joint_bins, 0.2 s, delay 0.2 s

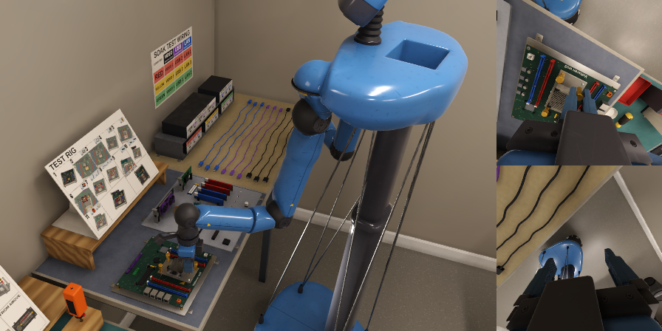R joints 35 0 114 0 -113 -18, 360 -410 96, 0 0 -100, -29 -96 0, 94. L joints 55 5 107 0 -112 155, 296 526 92, 0 -1 -100, -51 86 -1, 13. Torso joints 831. Base. Camera -344 1247 1178, 42 -70 -58, -83 -55 5

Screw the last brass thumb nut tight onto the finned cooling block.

127 128 128 128 128 128 255 128 129 127 128 128 129 1 128 128 128 128
